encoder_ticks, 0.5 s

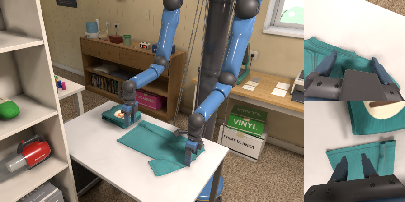R joints -4 10 78 0 -89 -90, 498 -190 83, 0 0 -100, -100 -6 0, 38. L joints -2 8 69 0 -77 100, 469 203 14, 0 -1 -100, 99 14 0, 93. Torso joints 836. Base. Camera 1320 591 823, -70 -54 -47, -61 79 2
2007,2167,2939,2048,1040,1027,38,2030,2141,2828,2053,1177,3184,93,836,0,0,2048

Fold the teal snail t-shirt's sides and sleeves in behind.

2002,2134,2975,2048,1036,1032,35,2051,2140,2827,2050,1178,3162,94,836,0,0,2048
